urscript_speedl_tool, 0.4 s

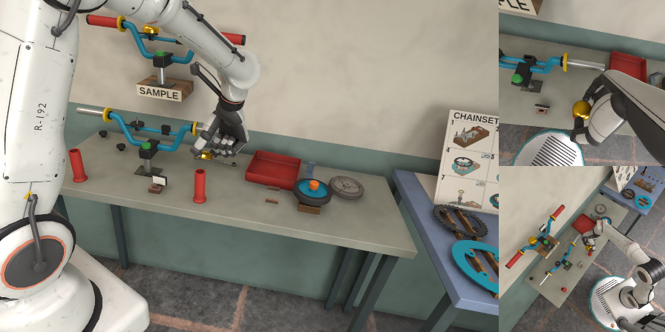R -92 445 756, -46 84 -28, 37 47 80, 28, tips 23 33 155, 23 99 156, 9 64 89, -15 60 79, -31 59 72. Base. Camera 1377, 5 52 85, 99 -10 0

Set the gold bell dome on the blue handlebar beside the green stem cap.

speedl(in_tool([0.124, -0.044, -0.018, -0.21, -0.12, 0.44]), a=5)
rq_move(231)
set_thumb([0.000, 0.000, 0.000])
set_index([0.000, 0.000, 0.000])
set_middle([0.000, 0.000, 0.000])
set_ring([0.000, 0.000, 0.000])
set_little([0.000, 0.000, 0.000])
set_base([0.000, 0.000, 0.000])
